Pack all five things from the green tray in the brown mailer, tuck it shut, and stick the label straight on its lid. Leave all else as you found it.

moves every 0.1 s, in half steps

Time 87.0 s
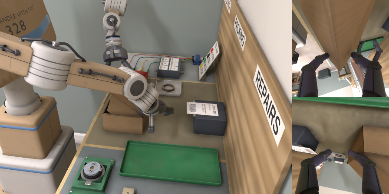C533 R512645443520573565402514514043t500468646i500528646e449566381 L477630464513582445596475486057t500536646i500462647e465560556

Ri500507501 L500530498496500485500
Ri500507501 L496526499498500486500
Ri500508501 L494524501i500505500
L494522501i500506500
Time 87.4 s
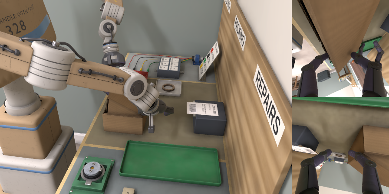C533 R512645443520573565402514514044t500468646i500529646e449566381 L476636464519581444594468486057t500536646i500462647e463566557

R494490497498500498500i500508501 L494518501500500510500
R495476491497500491500i500505501 L494508499503500529500e513484482
R498462488499500484500t500503500i500496500 L496504499507500542500
R501454484498500477500t500511498i500479495e496470449 L496508499509500546500i500505499
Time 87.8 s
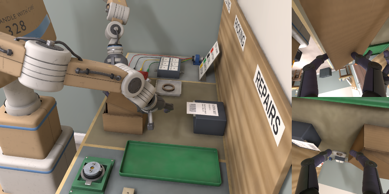C533 R512640442526573564403522514044t500470646i500530647e449563375 L475638464502584446598488485055t500537646i500465647e465564555

R498458489498500475500t500519494i500468489 L496512499507500542500
R496470497498500475500t500503500i500495499 L496512499505500533500i500503499
R495478503500498474500t500507499i500492499 L496512499504500525500
R495482505501496472500t500494504i500511506 L496512499504500515500i500501500
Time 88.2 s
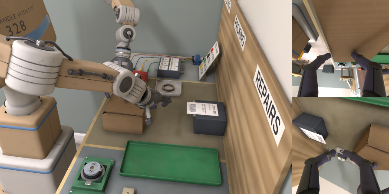C533 R513634441538567563409539513014t500482644i500512643e447559366 L475641465485584448599508485053t500537646i500468646e467564550

R490486509501494470500t500497502i500504503 L494512501i500497500
R490490509501494468500t500497502i500508503 L494508501
R492492511501496468500
R494494511501496468500 L494504501501500504500
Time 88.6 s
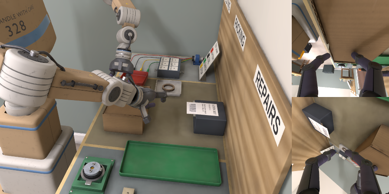C533 R512632444550557565419558510025t500479646i500520646e444562362 L475642464485585449599508485056t500537646i500465646e467565549

R494496511501496470500 L494498501502500502500t500498501
R494498513501496472500i500501500 L494488501500500500500
R491498515501498472500 L496476510501500496500
R491500519499498471500 L502464523501500492500i500499501
